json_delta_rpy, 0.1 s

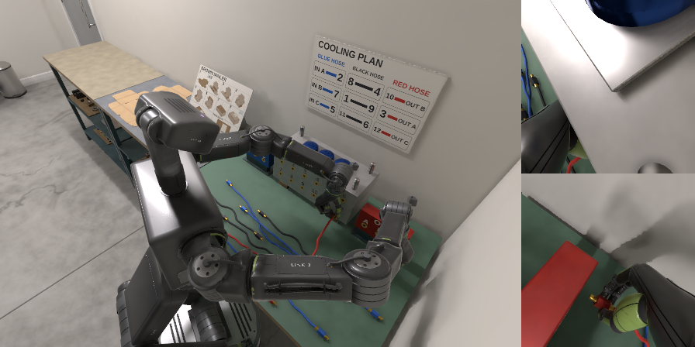R 602 -285 90, -6 33 -94, 32 -89 -34, 10, tips 15 35 124, 23 61 125, 5 60 125, -10 43 56, -22 42 51. L 553 -68 76, 20 -49 -85, 27 -80 53, 9, tips 15 -33 124, 23 -59 125, 6 -56 125, -10 -42 56, -22 -41 51. Base. Camera -2 -513 922, 33 63 -70, 89 -45 2

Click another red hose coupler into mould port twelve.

{"right": {"grip": 0.00}, "left": {"position": {"x": -0.4, "y": 0.3, "z": -0.5}, "grip": 0.00}}
